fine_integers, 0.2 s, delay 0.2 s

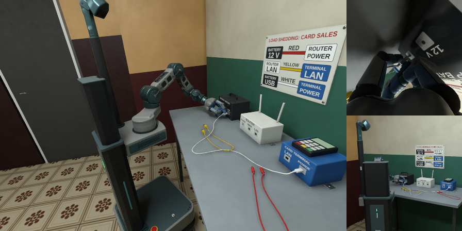R 601 -176 51, 21 -89 -40, 4 -40 92, 1, tips 0 -17 157, -23 0 97, 0 3 150, 15 0 128. Base. Camera -264 -824 497, 51 77 -39, 81 -58 -10
60139,-17644,5140,19733,1801,1809,93,0,-1700,15727,-2260,0,9666,0,293,14971,1532,0,12811,0,0,0

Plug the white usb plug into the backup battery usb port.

60553,-17867,5134,19735,1794,1814,0,0,468,14374,-2337,0,9867,0,-1275,13951,1839,0,12509,-9,0,-1
